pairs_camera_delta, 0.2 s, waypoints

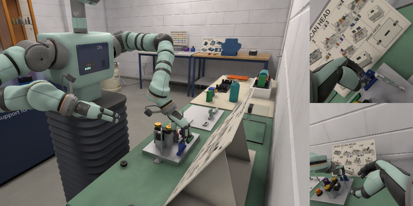R -137 42 620, 55 30 78, 75 23 -62, 35, tips 13 15 104, 20 63 105, 6 63 105. L 98 141 744, 6 92 38, -85 -15 50, 7, tips 13 -29 104, 18 -48 105, 4 -48 105. Base. Camera 469, -2 -93 -36

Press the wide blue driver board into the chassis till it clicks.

R: position x=+0 y=+0 z=+0 rotation rx=+0.0 ry=+0.0 rz=+0.1 grip=+1 thumb thumb_x=+0 thumb_y=+0 thumb_z=+0 index index_x=+0 index_y=+1 index_z=+0 middle middle_x=+0 middle_y=+0 middle_z=+0 | L: position x=+0 y=+3 z=+2 grip=-7 thumb thumb_x=+6 thumb_y=-38 thumb_z=-23 index index_x=-1 index_y=+26 index_z=-15 middle middle_x=+1 middle_y=+14 middle_z=-7 | base forward=+0 left=+0 turn_left=+0.0
